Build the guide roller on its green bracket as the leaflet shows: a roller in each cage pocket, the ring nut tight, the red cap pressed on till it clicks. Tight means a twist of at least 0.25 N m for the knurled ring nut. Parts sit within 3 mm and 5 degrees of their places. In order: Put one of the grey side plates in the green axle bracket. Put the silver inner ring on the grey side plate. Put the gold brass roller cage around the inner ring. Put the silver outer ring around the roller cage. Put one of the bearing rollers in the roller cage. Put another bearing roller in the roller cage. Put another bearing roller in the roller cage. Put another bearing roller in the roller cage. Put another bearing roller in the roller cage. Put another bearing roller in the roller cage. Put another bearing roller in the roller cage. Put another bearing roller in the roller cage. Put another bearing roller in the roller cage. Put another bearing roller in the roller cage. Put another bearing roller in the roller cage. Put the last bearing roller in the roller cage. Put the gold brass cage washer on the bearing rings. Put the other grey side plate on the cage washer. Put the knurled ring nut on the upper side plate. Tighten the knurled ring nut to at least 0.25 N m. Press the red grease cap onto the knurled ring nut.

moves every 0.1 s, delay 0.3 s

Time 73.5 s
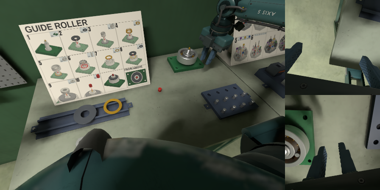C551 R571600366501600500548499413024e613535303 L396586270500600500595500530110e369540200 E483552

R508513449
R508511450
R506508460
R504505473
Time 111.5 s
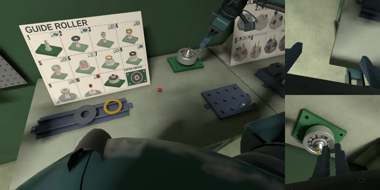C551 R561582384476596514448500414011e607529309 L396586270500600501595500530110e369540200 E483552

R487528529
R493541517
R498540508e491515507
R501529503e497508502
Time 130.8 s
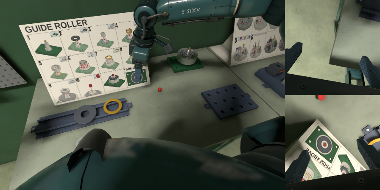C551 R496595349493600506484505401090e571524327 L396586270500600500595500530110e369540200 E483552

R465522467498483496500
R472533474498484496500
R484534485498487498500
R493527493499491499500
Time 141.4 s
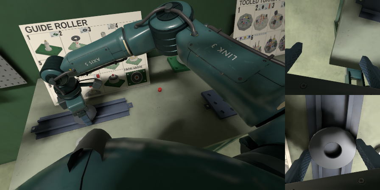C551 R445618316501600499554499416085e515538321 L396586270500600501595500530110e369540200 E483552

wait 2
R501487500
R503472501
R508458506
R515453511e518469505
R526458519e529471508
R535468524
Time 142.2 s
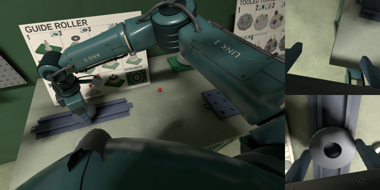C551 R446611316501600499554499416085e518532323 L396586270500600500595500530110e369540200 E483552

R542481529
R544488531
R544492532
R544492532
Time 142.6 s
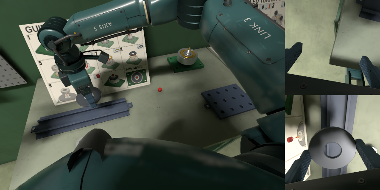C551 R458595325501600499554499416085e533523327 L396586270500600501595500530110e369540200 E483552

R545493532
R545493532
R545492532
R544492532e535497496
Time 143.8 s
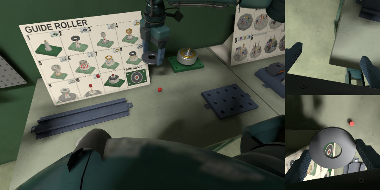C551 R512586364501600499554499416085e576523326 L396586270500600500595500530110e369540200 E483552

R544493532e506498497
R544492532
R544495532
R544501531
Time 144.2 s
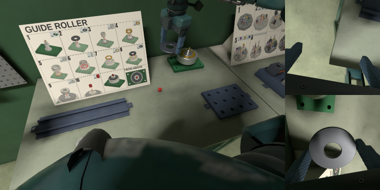C551 R534583379501600499554498416085e583524323 L396586270500600501595500530110e369540200 E483552

R537514527
R528526521
R516530513
R506524505501500500500
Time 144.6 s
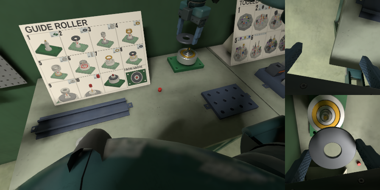C551 R550582391501600499554498416085e583526324 L396586270500600501595500530110e369540200 E483552

R500514501
hold
hold
hold
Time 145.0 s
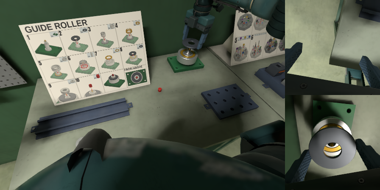C551 R559594397501600499554499416085e581532326 L396586270500600500595500530110e369540200 E483552

hold
hold
R499499500
hold
R499499500
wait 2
R499511500
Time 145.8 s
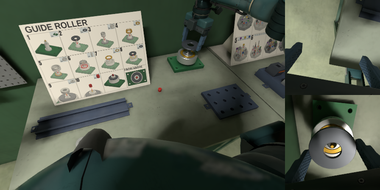C551 R558594397501600499554499416085e581532326 L396586270500600500595500530110e369540200 E483552

R499522500
R500525500
R500519501
R500511500
R499506500500500500512
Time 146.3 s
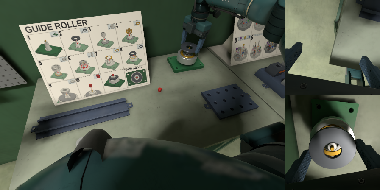C551 R558600397501600499554499416085e580536326 L396586270500600500595500530110e369540200 E483552

R500502500
hold
hold
hold
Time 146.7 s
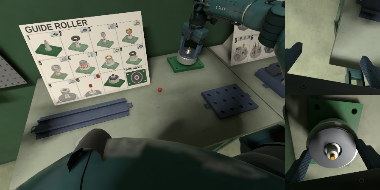C551 R558605397501600499554499416089e580537327 L396586270500600501595500530110e369540200 E483552

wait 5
R498490497
R494481493500500500461
R482480482500499500500
R471488471500498500500
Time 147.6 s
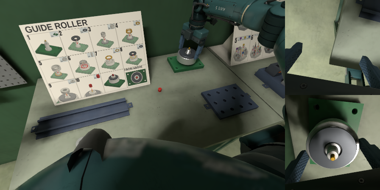C551 R558605397501600499554499416097e580537327 L396586270500600500595500530110e369540200 E483552

R465496465500497500500e514487492
R463502463500497500500
R461505461499497500500
R461506461499497500500
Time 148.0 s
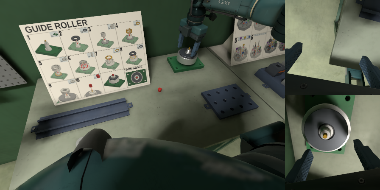C551 R551598390501600500555499417074e585533324 L396586270500600500595500530110e369540200 E483552

R461506462
R462507462499498500500
R462507462499497500500
R462506462499497500500
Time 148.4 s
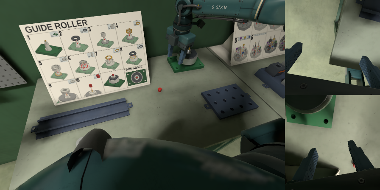C551 R535599374502600500559499419058e587530323 L396586270500600500595500530110e369540200 E483552

R462506462500497501500e484496506
R462506462500497501500
R462506462499498500500
R462506462499498500500
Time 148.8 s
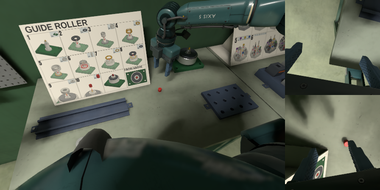C551 R519602358502600499562498421058e583530325 L396586270500600500595500530110e369540200 E483552

R461506462500497500500
R461506462500497500500
R462506462500497500500e463500506
R462507462499497500500e461499504
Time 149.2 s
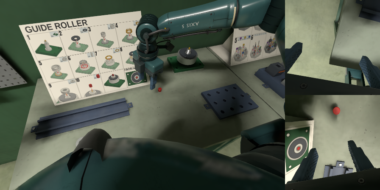C551 R501605340502600500565499424058e569529329 L396586270500600500595500530110e369540200 E483552

R462506462
R462506462500498500500
R462506463500497501500
R462506462500497501500
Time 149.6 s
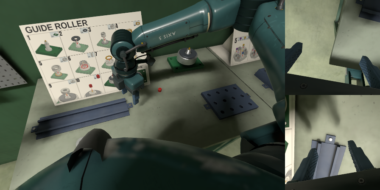C551 R486607326502600500568499426058e557529330 L396586270500600501595500530110e369540200 E483552

R462506462499497500500
R462506463500497500500
R462506462
R465505464500498501500
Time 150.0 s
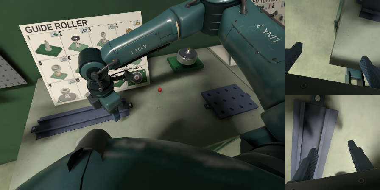C551 R468610308502600500571499429058e533532328 L396586270500600500595500530110e369540200 E483552

R472504472
R481503481500498500500
R490502490
hold
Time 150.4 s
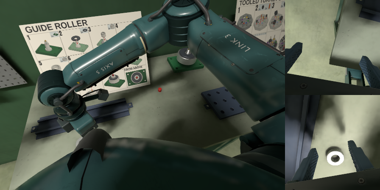C551 R453612292502600500573499432058e516535322 L396586270500600500595500530110e369540200 E483552

hold
hold
hold
R499512501
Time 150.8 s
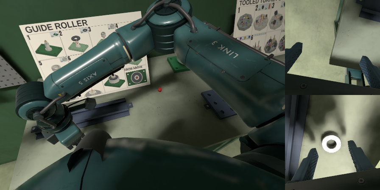C551 R449613289502600500574498433058e513536320 L396586270500600501595500530110e369540200 E483552

R499523501
R500521500
R500511500500500501476
R500505500
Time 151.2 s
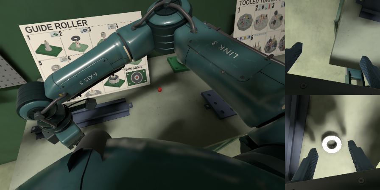C551 R449615289502600500574499432058e513537320 L396586270500600501595500530110e369540200 E483552

hold
hold
hold
hold
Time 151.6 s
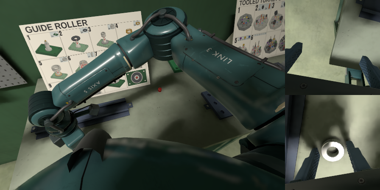C551 R449621289501600500574499432047e512540320 L396586270500600501595500530110e369540200 E483552

hold
R503488502499499500490
R507477507499498500500
R518473518500497500500
R529477529500496500500e534480515
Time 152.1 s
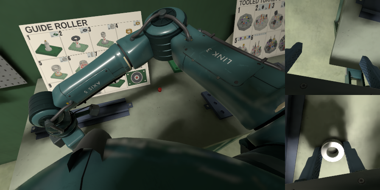C551 R450619289501600499574499433041e513539320 L396586270500600500595500530110e369540200 E483552

R536483536500495500500
R538488538500494500500
R538491537500494499500
R538492537500495499500
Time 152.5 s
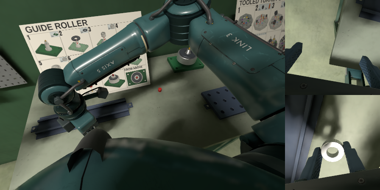C551 R460610300500600499578499437041e527531326 L396586270500600501595500530110e369540200 E483552

R538492537500495500500
R539492538500495500500
R539491538500495500500
R538491538500494499500
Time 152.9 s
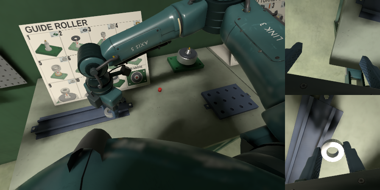C551 R474607314501600499582499443041e541530330 L396586270500600501595500530110e369540200 E483552

R537491538501494499500e538494495
R538492538501495500500e536494493
R538492537500495500500
R538491538500495500500
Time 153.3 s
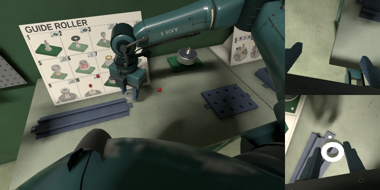C551 R493603332501600499587499451041e564528330 L396586270500600501595500530110e369540200 E483552

R538491538500495500500
R538492538500494500500
R538492537501494500500
R538492537501495499500
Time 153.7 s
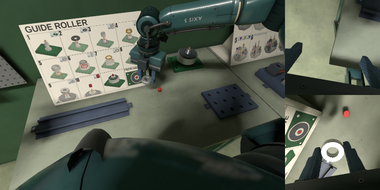C551 R507599346501600499590499457041e575528327 L396586270500600501595500530110e369540200 E483552

R538491538500495499500
R538491538500494500500e510499495
R538492538501494500500e507497496
R538493538501495500500
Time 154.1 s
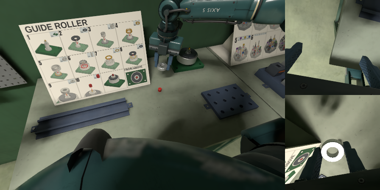C551 R525596364501600499594498465041e586529323 L396586270500600501595500530110e369540200 E483552

R538494538500495500500
R538496538500494500500
R538499538501494499500
R536501535501495499500
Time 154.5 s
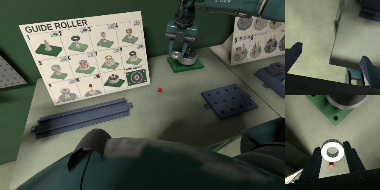C551 R539593378501600499596499472041e588529322 L396586270500600501595500530110e369540200 E483552

R528502528501496500500
R519502520501497500500
R509501510
hold
